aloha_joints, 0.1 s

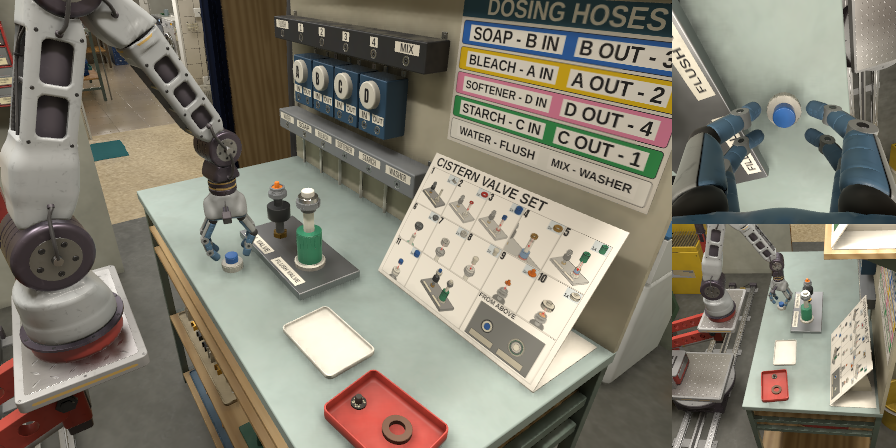R joints -9 12 139 0 29 -155, 628 56 52, -1 0 -100, -96 27 1, 50, tips 19 -33 147, 18 33 147, -18 33 147, -18 -33 146. Torso joints 386. Camera 350 -830 621, 47 73 -49, 84 -54 0
[-0.166, 0.205, 2.429, 0.000, 0.514, -2.702, 0.39, 0.019, -0.033, 0.147, 0.018, 0.033, 0.147, -0.018, 0.033, 0.147, -0.018, -0.033, 0.146, 0.386]

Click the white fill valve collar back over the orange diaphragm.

[-0.163, 0.258, 2.446, 0.000, 0.443, -2.704, 0.38, 0.019, -0.031, 0.147, 0.018, 0.031, 0.147, -0.018, 0.031, 0.147, -0.018, -0.032, 0.146, 0.386]
